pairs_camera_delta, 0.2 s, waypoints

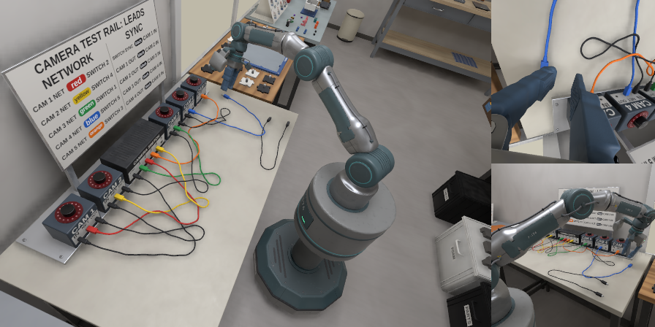R -96 -352 1305, -34 80 50, -45 33 -83, 28. Base. Camera 842, 17 -65 -74

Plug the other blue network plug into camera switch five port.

position x=+16 y=-18 z=+28 rotation rx=-0.7 ry=+0.3 rz=+0.6 | base forward=+0 left=+0 turn_left=+0.0
